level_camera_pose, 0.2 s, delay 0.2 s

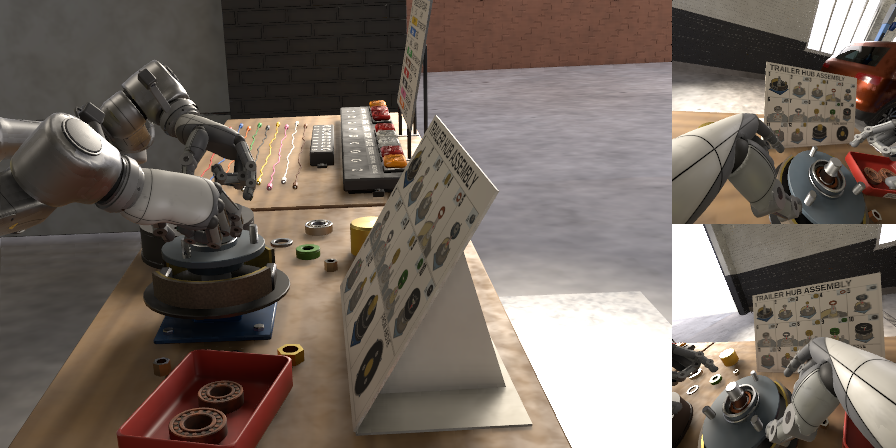R -186 322 1018, 2 71 71, 100 1 -4, 46, tips 12 8 134, 16 94 135, 7 47 80, -11 43 71. L -188 323 1201, 2 70 -71, -100 -2 -5, 46, tips 12 -8 134, 16 -94 135, 6 -47 80, -11 -44 71. Base. Camera 487, -1 30 95, 100 4 0
R453580504502571571600501496046t500500500i500500500m500500500r500500500 L453581550502570429400498495046t500500500i500500500m500500500r500500500 B500500500

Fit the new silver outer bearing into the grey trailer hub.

R453577504502571571600502496046 L453577551502571429400497495046
